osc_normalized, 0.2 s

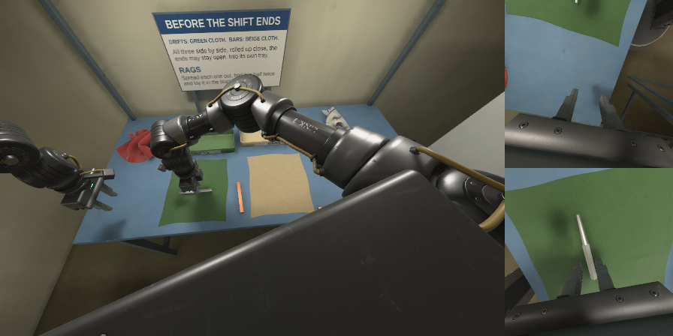R 484 63 48, 0 0 -100, 95 -30 0, 24. L 493 329 140, 0 0 -100, -95 30 0, 40. Base. Head -23 57. Camera 115 -27 671, 50 -21 -84, -39 -92 0

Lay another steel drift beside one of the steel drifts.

[-0.046, -0.219, 0.064, 0.000, 0.000, 0.000, 0.56, 0.000, 0.000, 0.000, 0.000, 0.000, 0.000, 0.27, 0.000, 0.000, 0.000, 0.000, 0.000]
